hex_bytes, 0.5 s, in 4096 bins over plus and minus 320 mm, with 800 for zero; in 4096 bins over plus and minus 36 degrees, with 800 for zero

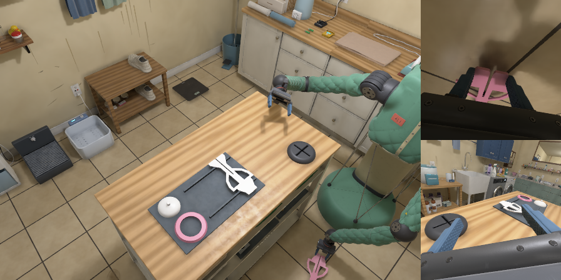R 373 1075 1150, -16 9 -98, -91 -40 11, 110. L 779 2070 742, -15 95 -29, 88 0 -48, 59. Base. Camera 2124, 1 75 66, 100 -1 0

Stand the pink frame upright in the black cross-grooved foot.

80080080180080080000079D7FD623808C107FC8DC800800800
